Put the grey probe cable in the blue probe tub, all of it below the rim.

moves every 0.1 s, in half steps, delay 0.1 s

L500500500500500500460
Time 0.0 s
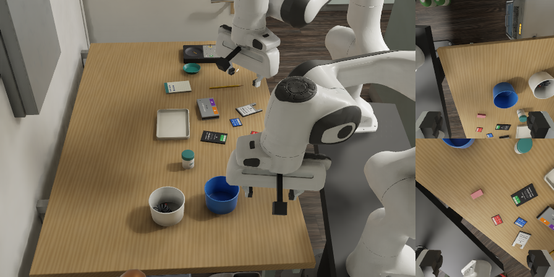C541 R527681526496599490429504570080e620635610 L535685420495600505400495504080e652636453

R508500512 L492504507500506502460
R519500533500502500500 L482508517499514506460
R531498554500506500500 L470514526498522510500
R542500570500508500500 L460518532495528513500
R547500578500506500500 L457522536495532515469
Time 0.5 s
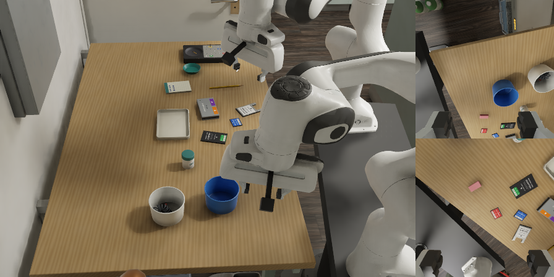C541 R534681537496599491431504573080e629632618 L528688425490599505403489520041e651636451

R548498580500506500500 L457520540494534517500
R547498578500508500500 L455520537492534517500
R547500578500508498500 L456522535492532517500
R541500568502506498500 L457522538490532516500
R532500550 L455524537490532516500
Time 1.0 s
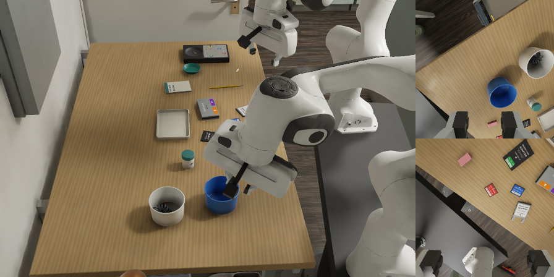C541 R546681558495599490436504577080e647631632 L516694435477597503417478551030e647634448

R518500529500502498500 L456524535488532516500
R508500512 L457526536489532514500
L455526537489532514500
R498500498502500500500 L455526537487532512500
L455528537486532507500
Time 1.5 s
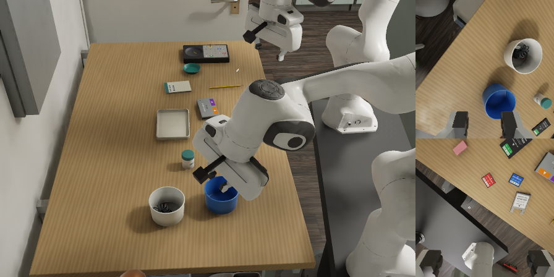C541 R549681562495599491437504577080e651632634 L504701445466594502439477576030e639632446

R500500500 L455528537485534503500
L455530537486534499500
L459530536489532494500
L462532535490532490500
L462532533490532488500
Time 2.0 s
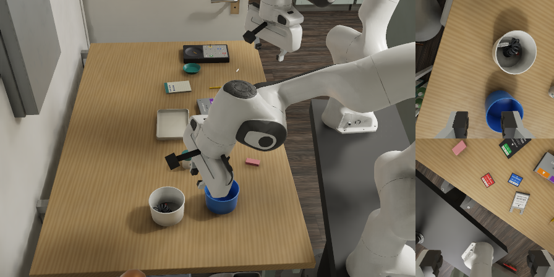C541 R549681562495599491437504577080e651632634 L492709455470595501467489594030e622631447

L462532533491532486500
L463534531491532486500
L467536532493532486500
L467536532495532487500
L467538530495532487500
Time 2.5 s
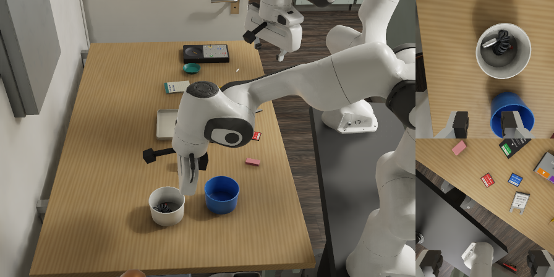C541 R549681562495599491437504577080e651632634 L483718464484599500497499600030e604633450

L467540530495532487500
L470542526497534485500
L472544525499534485500
L477544520499528487500
L484536515498522491500
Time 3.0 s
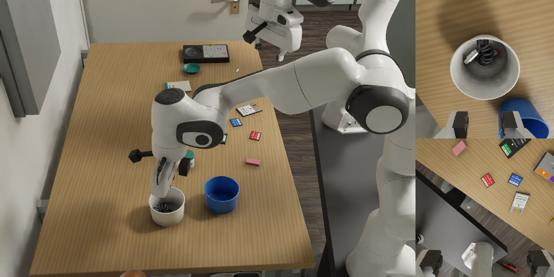C541 R549681562495599491437504577080e651632634 L475730471498600500528501596030e588639453

L490522510499516496500
L495508503500506498500
hold
hold
L500506500500500500497
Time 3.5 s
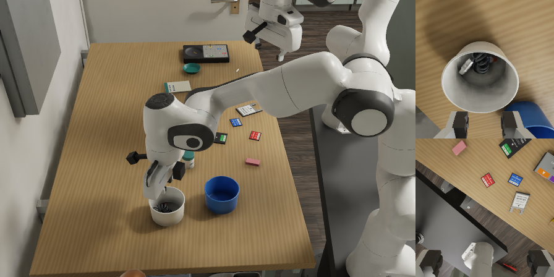C541 R549681562495599491437504577080e651632634 L473733472500600500535500594030e584641454

L492534498
L487566495502500500500
L489576496
L497566497
L500554502500500502500
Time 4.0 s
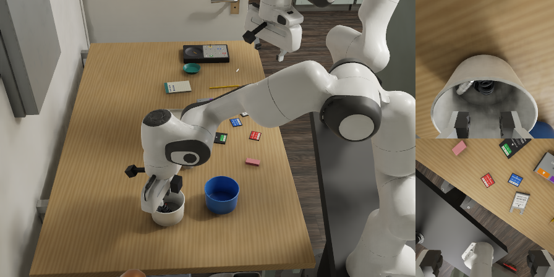C541 R549681562495599491437504577080e651632634 L471748471500600501535499594027e578645454

L500546500
L500532500
L500522500
L500512500
hold
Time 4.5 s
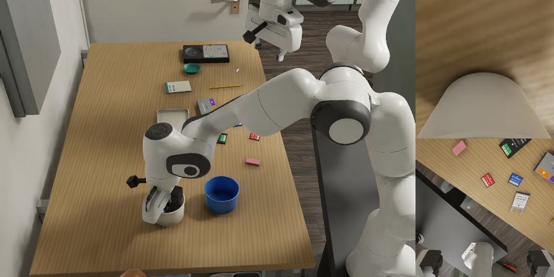C541 R549681562495599491437504577080e651632634 L471756471500600500535500594027e574648455

hold
L500498500500500500473
hold
hold
hold
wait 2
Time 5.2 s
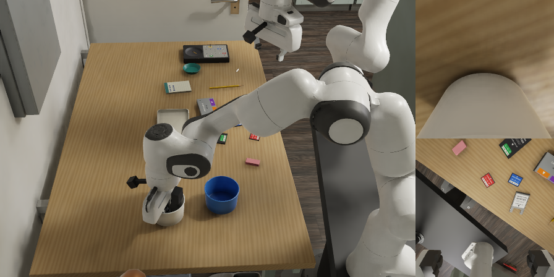C541 R549681562495599491437504577080e651632634 L471756471500600500535500594005e574648455

hold
hold
L500482500
L500460500
L500434502500502500500
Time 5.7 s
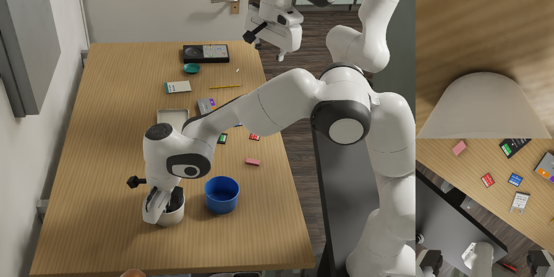C541 R549681562495599491437504577080e651632634 L471753471500600500535500594004e576646454

L500418500500506502500
L502410498500516508500
L505410497501524516500
L507416497500528520500
L507418495501528523500
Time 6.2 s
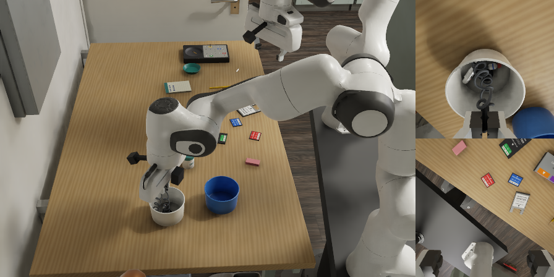C541 R549681562495599491437504577080e651632634 L472731471491600501548503588004e589638452

L507416495499528524500
L505416495498526526500
L504416499496526526500
L502418498495526525500
L502416500495526525500
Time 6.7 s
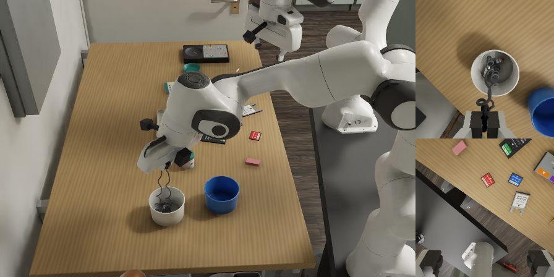C541 R549681562495599491437504577080e651632634 L474708470468595505567519572004e606633450

L502416500493526525500
L502416498491526525500
L500418500491526525500
L500422500488528518500
L500428500484530509500
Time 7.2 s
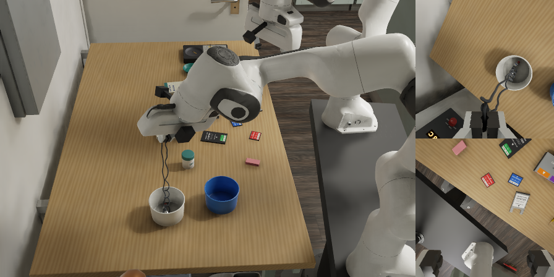C541 R549681562495599491437504577080e651632634 L474685470449585508576541550004e617631449

L498430500481530504500
L500432500481530504500
L500430500481530504500
L500430500481532504500
L498432500481532502500
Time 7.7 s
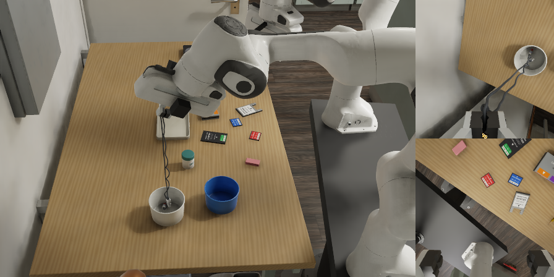C541 R549681562495599491437504577080e651632634 L474665470447584508584551517004e618631448

L500432500481530502500
L500432500481530504500
L500430500481530504500
L500432500481532504500
L500434500481530504500
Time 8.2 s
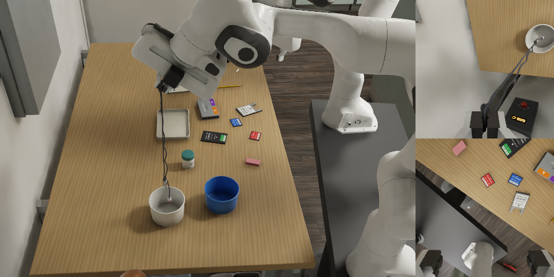C541 R549681562495599491437504577080e651632634 L474646470447585508583553481004e616631448

L500444500483526502500
L498456500487520501500
L498476502
hold
hold
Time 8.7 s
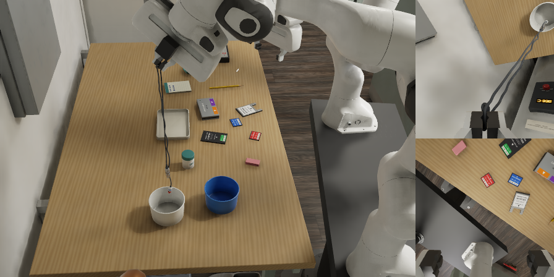C541 R549681562495599491437504577080e651632634 L474635470447585508576551461004e613632448

L500500498500502500500
hold
L500500500
hold
hold
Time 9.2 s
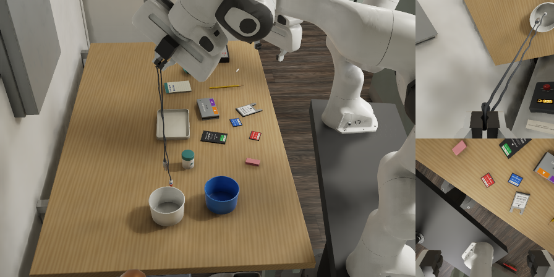C541 R549681562495599491437504577080e651632634 L474635470447585508576551460004e613631448

hold
hold
hold
hold
hold
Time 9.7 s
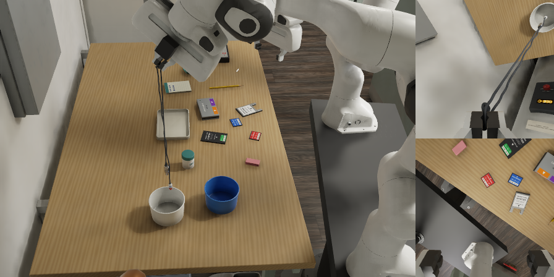C541 R549681562495599491437504577080e651632634 L474635470447585508576551460004e613631448

hold
hold
hold
hold
hold
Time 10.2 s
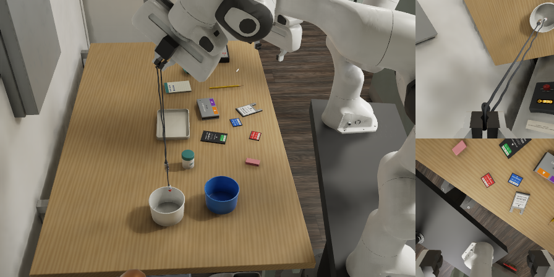C541 R549681562495599491437504577080e651632634 L474635470447585508576551460004e613631448

hold
hold
hold
hold
hold
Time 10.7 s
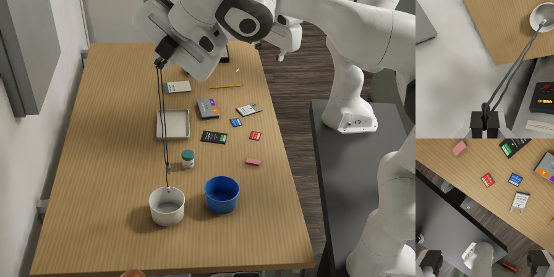C541 R549681562495599491437504577080e651632634 L474635470447585508576551460004e613631448

hold
hold
hold
hold
hold
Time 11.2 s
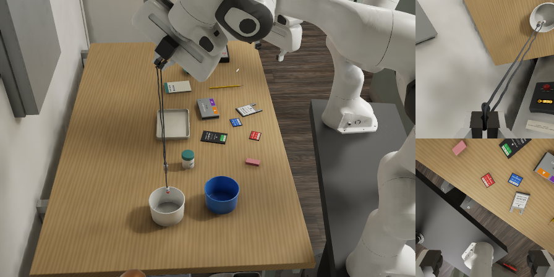C541 R549681562495599491437504577080e651632634 L474635470447585508576551460004e613631448

hold
hold
hold
hold
hold
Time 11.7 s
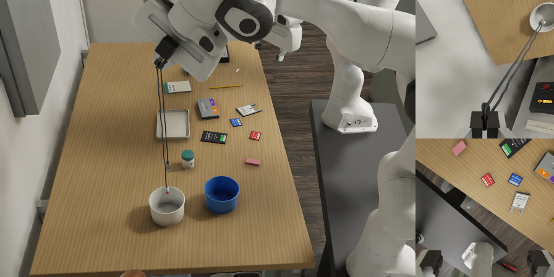C541 R549681562495599491437504577080e651632634 L474635470447585508576551460004e613631448

hold
hold
hold
hold
hold
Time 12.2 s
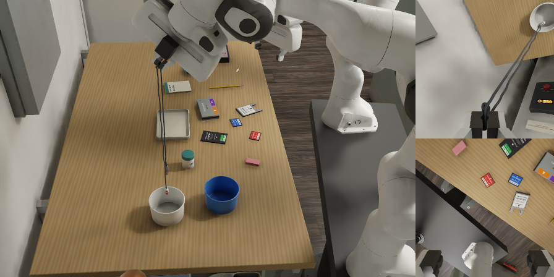C541 R549681562495599491437504577080e651632634 L474635470447585508576551460004e613631448

hold
hold
hold
hold
hold
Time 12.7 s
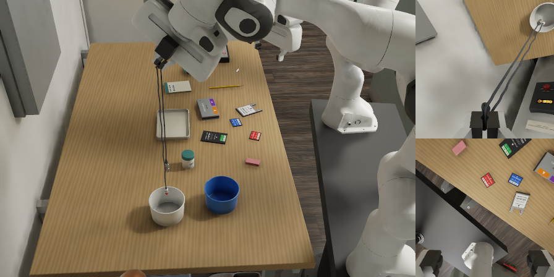C541 R549681562495599491437504577080e651632634 L474635470447585508576551460004e613631448

L520500504
L539500510
L548496514500502500500
L546500514501502496500
L546502512
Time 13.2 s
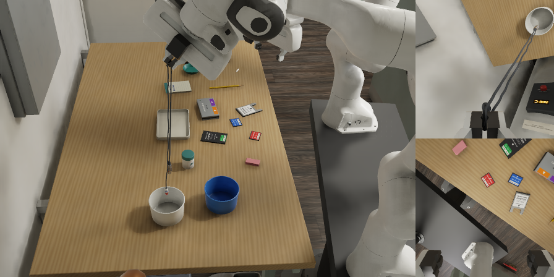C541 R549681562495599491437504577080e651632634 L482635473448585509576551459004e621631447

L554498514503500497500
L570498519503502497500
L577500523503502495500
L569500521
L552500515503502497500
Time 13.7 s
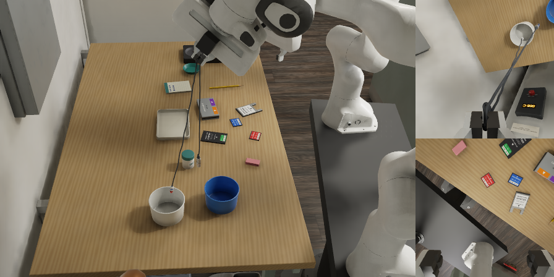C541 R549681562495599491437504577080e651632634 L500635477450586511577550460004e636632444

L545502512
L543500511503500497500
L541498511
L533500509501502496500
L521500507
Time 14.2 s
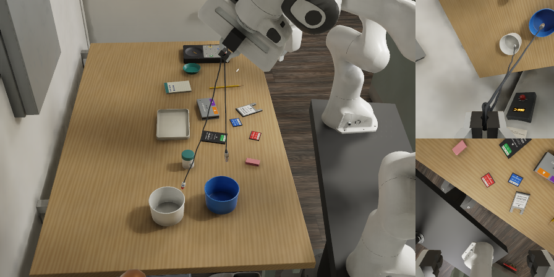C541 R549681562495599491437504577080e651632634 L511635481452587513578549461004e644634442

hold
hold
hold
hold
hold
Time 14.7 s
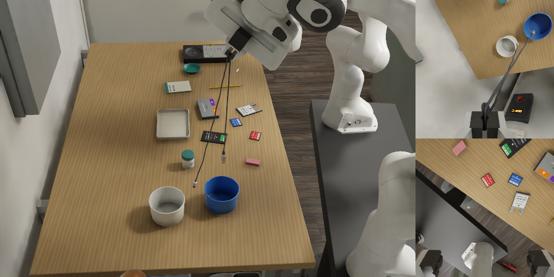C541 R549681562495599491437504577080e651632634 L513635481453587514578548460004e645634442

hold
hold
hold
hold
hold
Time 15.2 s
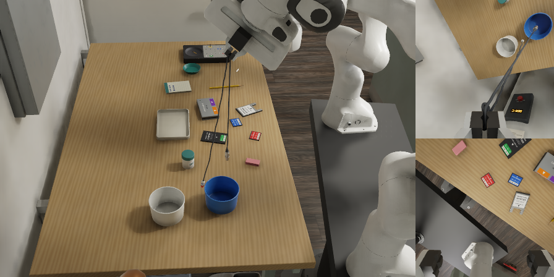C541 R549681562495599491437504577080e651632634 L513635481453587514578548460004e645634442

hold
hold
hold
hold
hold
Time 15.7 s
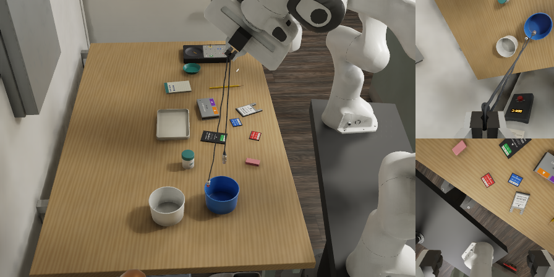C541 R549681562495599491437504577080e651632634 L513635481453587514578548460004e645634442

hold
hold
hold
hold
hold
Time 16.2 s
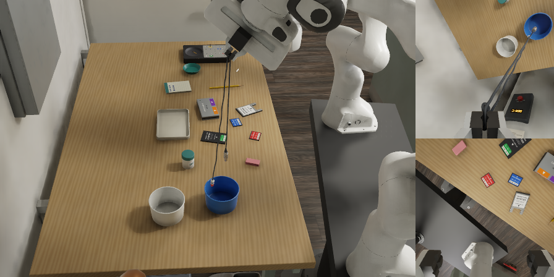C541 R549681562495599491437504577080e651632634 L513635481453587514578548460004e645634442

hold
hold
hold
hold
hold
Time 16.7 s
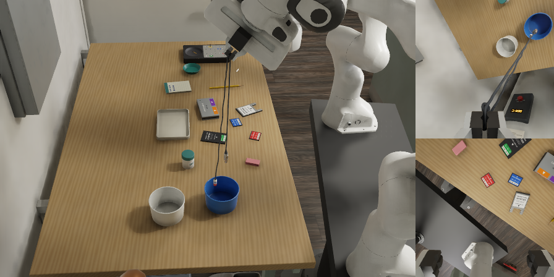C541 R549681562495599491437504577080e651632634 L513635481453587514578548460004e645634442

hold
hold
hold
hold
hold
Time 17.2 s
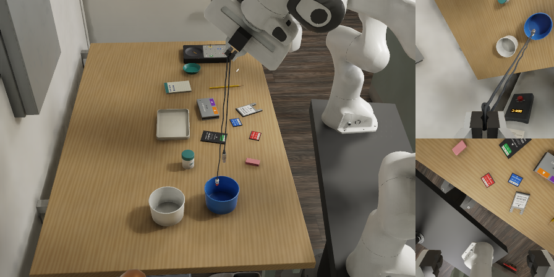C541 R549681562495599491437504577080e651632634 L513635481453587514578548460004e645634442

hold
hold
hold
hold
hold
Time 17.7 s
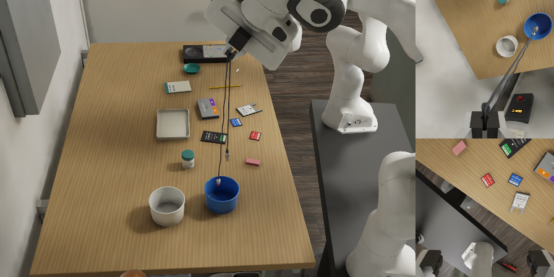C541 R549681562495599491437504577080e651632634 L513635481453587514578548460004e645634442

hold
hold
hold
hold
hold
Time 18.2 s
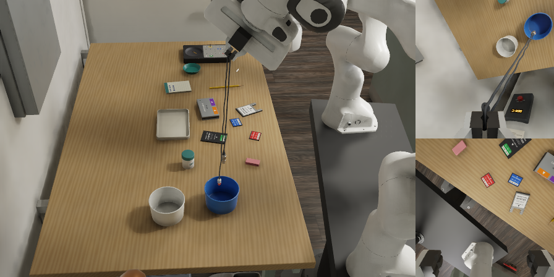C541 R549681562495599491437504577080e651632634 L513635481453587514578548460004e645634442

hold
hold
hold
hold
hold
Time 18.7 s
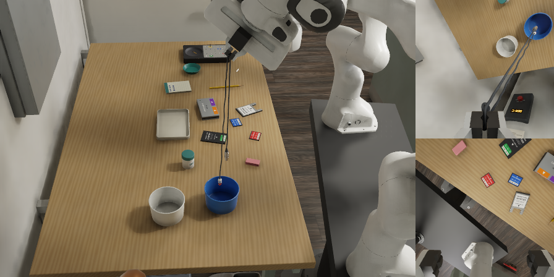C541 R549681562495599491437504577080e651632634 L513635481453587514578548460004e645634442

hold
hold
L503522505502500500500
L506546511504500501500
L505566515504500501500
